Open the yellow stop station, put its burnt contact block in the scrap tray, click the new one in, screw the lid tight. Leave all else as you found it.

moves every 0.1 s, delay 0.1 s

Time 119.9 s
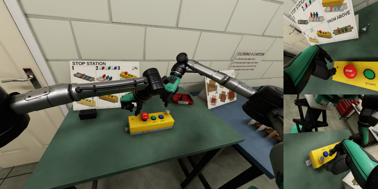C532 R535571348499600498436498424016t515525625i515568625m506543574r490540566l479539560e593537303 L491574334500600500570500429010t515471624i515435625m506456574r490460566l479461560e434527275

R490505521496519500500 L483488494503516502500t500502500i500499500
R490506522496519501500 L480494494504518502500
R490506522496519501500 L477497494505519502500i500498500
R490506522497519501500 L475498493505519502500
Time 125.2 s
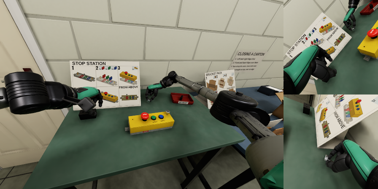C532 R517595387481597486406486530000t515536624i516558625m506544566r490540559l479540553e577546311 L455565325501596526480526406016t515475624i515431625m506456574r490460566l479461560e382528235

R529502496507485499500t501506499r500501499l500501499
R529502498508485499500t501508498i501493498m500500499
R527502499507486499500t501506498i501495498r500501499e498496501
R523502499505488499500t501507498i501494498r499501499
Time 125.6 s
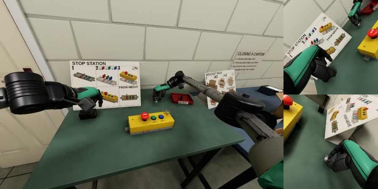C532 R529596386485599494401485506001t515536624i516558625m506545564r490541558l478541552e579547310 L455565325501596526480526406016t515475624i515431625m506456574r490460566l479461560e382528235

R513500499503493499500t501506498
hold
Rm500500501
Ri501494499
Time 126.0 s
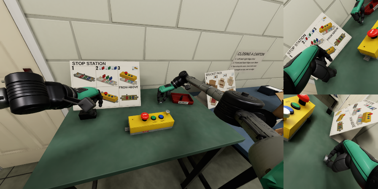C532 R536596386486599497401486495001t515536624i516558625m506545564r490542557l478542552e579546310 L455565325501596526480526406016t515475624i515431625m506456574r490460566l479461560e382528235

hold
hold
R500501500
R500503500
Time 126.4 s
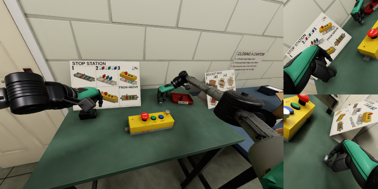C532 R536596385486599497401486495001t516536624i516559626m506545564r490542557l478542552e578546310 L455565325501596526480526406016t515475624i515431625m506456574r490460566l479461560e382528235

R500505500
R500505500
R500504500
R500504500t501504499i500495498
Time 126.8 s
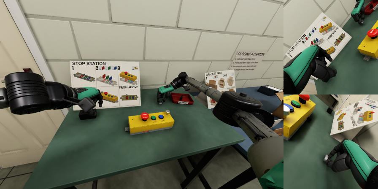C532 R536598386486599497401486495001t516536624i516558626m506545564r490542557l478542552e578547311 L455565325501596526480526406016t515475624i515431625m506456574r490460566l479461560e382528235

Rt500501500i500498500
Rt500499500i500501500
Rt500499500i500502500
Rt500498500i500502500
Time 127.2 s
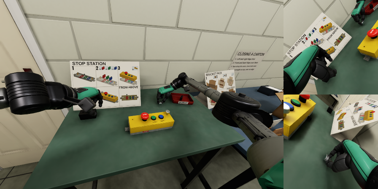C532 R536599386486599497401486495002t515535624i516559626m506545564r490542557l478542552e577547311 L455565325501596526480526406016t515475624i515431625m506456574r490460566l479461560e382528235

Rt500497500i500503500
Rt500494500i499505500m500500501r500499501l500499501
Rt500492501m500498504r500500502l501498503
Rt500492501m500499503r500499506l500499503
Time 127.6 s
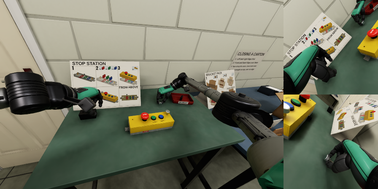C532 R536599386486599497401486495005t515534624i516562626m506545565r490542557l478541552e577547311 L455565325501596526480526406016t515475624i515431625m506456574r490460566l479461560e382528235

Rt500492501m500498505l501499505
R501500500501500500500t500491501i500502500m500498504l500499504
R501493500503500500500t500490501i500503500m500499504r500500502l501499504
R501486499507501499500i500502500r500500502l500500502
